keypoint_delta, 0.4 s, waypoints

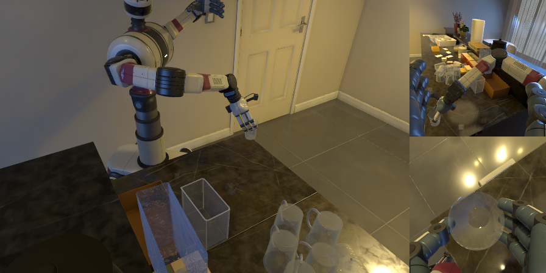R 208 726 1121, 50 86 -1, -2 -1 -100, 57, tips 0 -40 145, 23 33 146, 0 35 147, -23 28 146. L 5 289 1386, 4 7 -100, -100 -4 -5, 126, tips 0 76 145, 23 -74 147, 0 -74 147, -23 -74 147. Camera 873, 0 58 81, 100 0 0

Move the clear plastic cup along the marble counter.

R483546546495500494504501523t500508499i500495499m500492499r500500500 L500500500
